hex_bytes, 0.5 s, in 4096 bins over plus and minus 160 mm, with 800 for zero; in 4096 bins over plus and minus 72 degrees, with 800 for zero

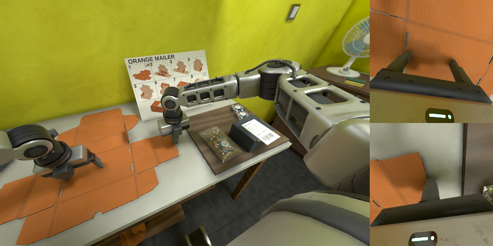R -42 426 360, 0 100 1, 91 -1 41, 0. L -356 424 224, -9 98 19, 91 0 41, 98. Base. Head -26 42. Camera 440, 0 67 74, 100 0 0

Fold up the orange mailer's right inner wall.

804620543800800800FFF8008008008008008001BF800800800800800
